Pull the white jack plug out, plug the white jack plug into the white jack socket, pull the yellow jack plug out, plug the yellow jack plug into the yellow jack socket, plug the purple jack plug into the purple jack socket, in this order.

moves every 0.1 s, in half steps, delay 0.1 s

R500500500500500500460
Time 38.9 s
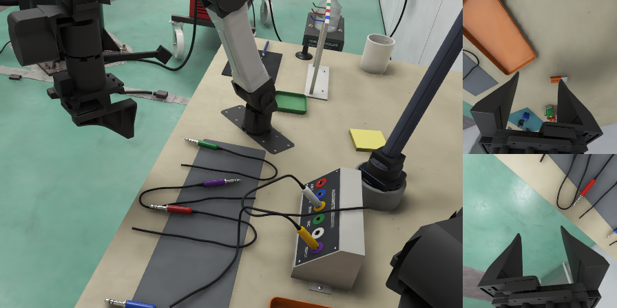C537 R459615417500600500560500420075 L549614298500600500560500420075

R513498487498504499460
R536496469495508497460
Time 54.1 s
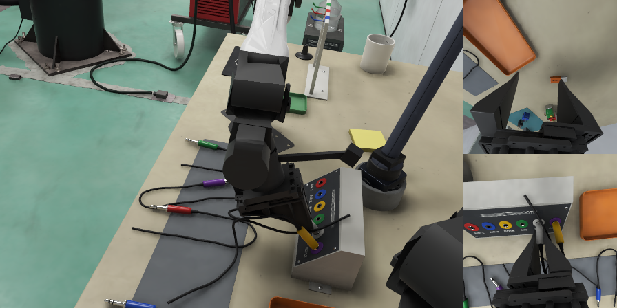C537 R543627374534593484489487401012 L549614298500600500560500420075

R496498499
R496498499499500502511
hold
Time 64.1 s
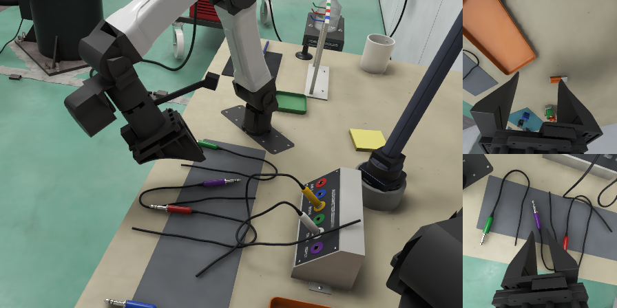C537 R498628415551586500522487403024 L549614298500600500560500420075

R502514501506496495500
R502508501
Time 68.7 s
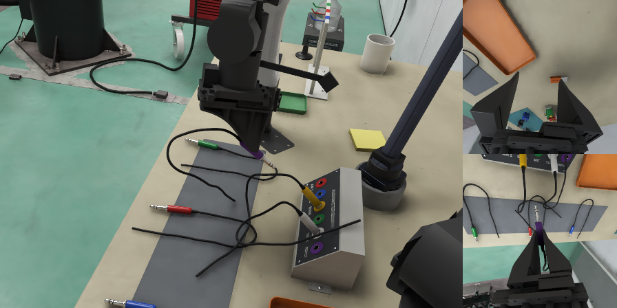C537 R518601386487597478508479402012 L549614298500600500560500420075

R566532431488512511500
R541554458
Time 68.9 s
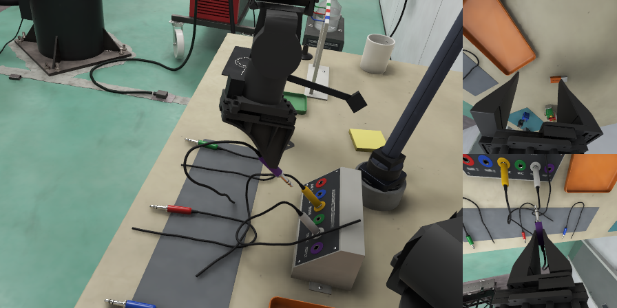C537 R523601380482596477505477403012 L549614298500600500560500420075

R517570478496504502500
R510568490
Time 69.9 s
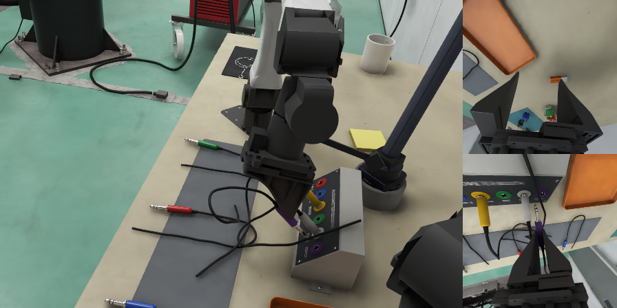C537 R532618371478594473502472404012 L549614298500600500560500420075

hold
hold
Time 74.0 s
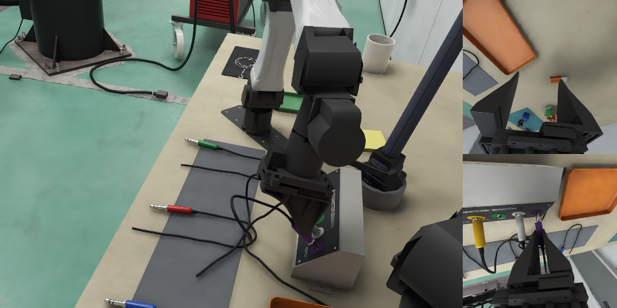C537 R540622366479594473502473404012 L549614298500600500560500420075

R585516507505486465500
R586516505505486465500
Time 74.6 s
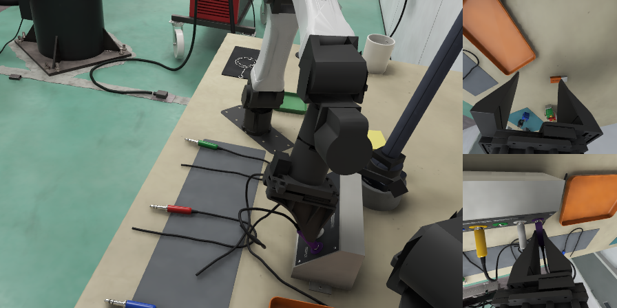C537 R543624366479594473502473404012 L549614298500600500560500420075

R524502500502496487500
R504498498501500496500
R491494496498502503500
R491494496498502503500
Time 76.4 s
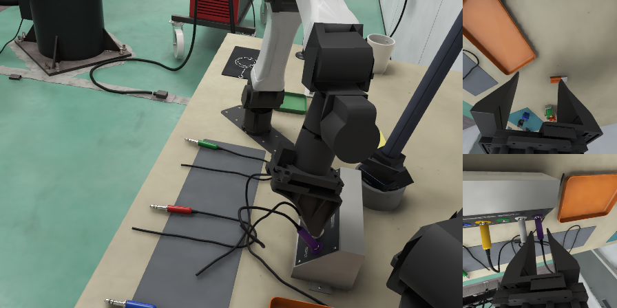C537 R542620366477593473501472404026 L549614298500600500560500420075

R498416511
R486412507498502499500
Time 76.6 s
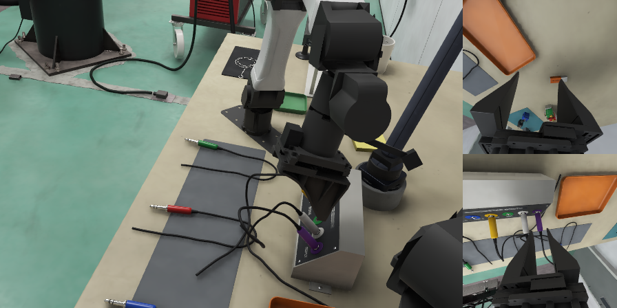C537 R543611368477593472502472404026 L549614298500600500560500420075

R484418509
R485434512497500501500
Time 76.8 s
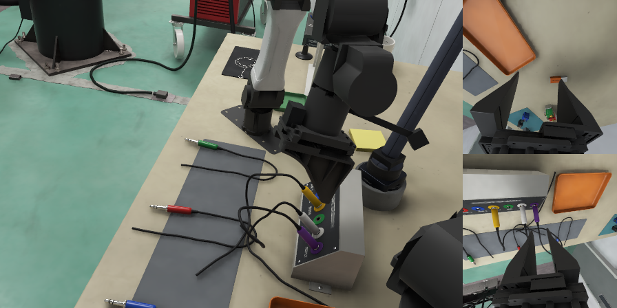C537 R542603368477593472501471404026 L549614298500600500560500420075

R492458509
hold
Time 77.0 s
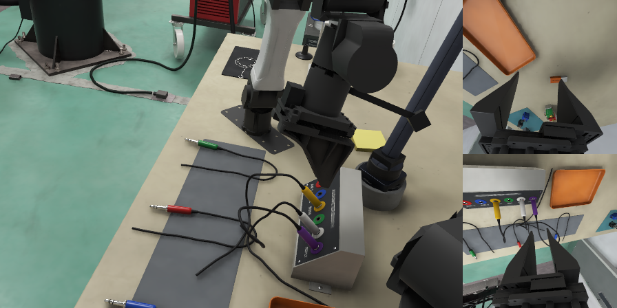C537 R540597369477593471501470404026 L549614298500600500560500420075

R499494502
hold
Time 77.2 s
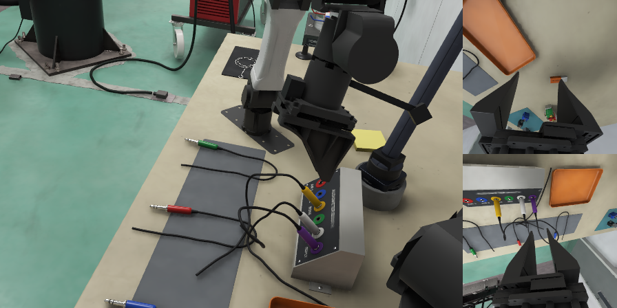C537 R540596370477593471501470405026 L549614298500600500560500420075

hold
hold
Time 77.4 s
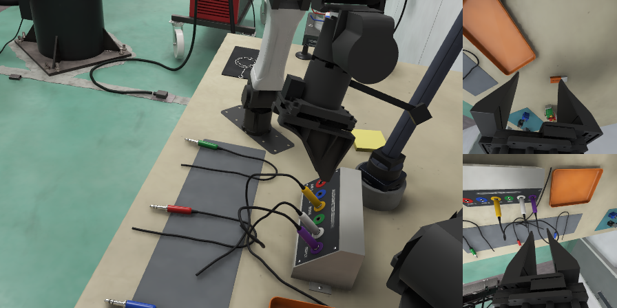C537 R540596370477593471501470405026 L549614298500600500560500420075

hold
hold
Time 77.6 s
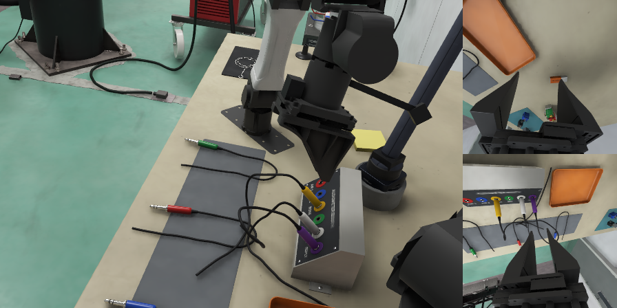C537 R540596370477593471501470405026 L549614298500600500560500420075

hold
hold
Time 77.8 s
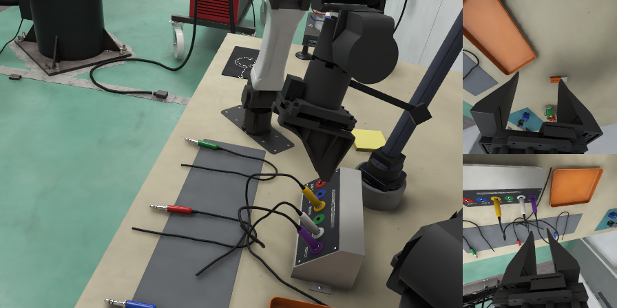C537 R540596370477593471501470405026 L549614298500600500560500420075

done
